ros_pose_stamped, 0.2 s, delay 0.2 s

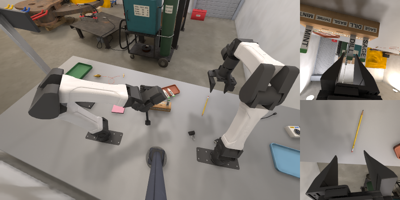R 396 -297 121, -4 -2 -100, -9 100 -2, 75. L 283 92 101, 84 4 -54, -4 100 1, 31. Camera -89 13 634, 56 11 -82, 19 -98 0
right_pose: {position: {x: 0.3965, y: -0.2969, z: 0.1212}, orientation: {x: 0.047, y: -0.999, z: 0.012, w: 0.018}}
right_gripper: {position: 0.0750}
left_pose: {position: {x: 0.2827, y: 0.0916, z: 0.1012}, orientation: {x: -0.017, y: 0.878, z: 0.013, w: 0.478}}
left_gripper: {position: 0.0310}

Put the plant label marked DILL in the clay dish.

left_pose: {position: {x: 0.2837, y: 0.0912, z: 0.0999}, orientation: {x: -0.016, y: 0.878, z: 0.012, w: 0.478}}
left_gripper: {position: 0.0132}
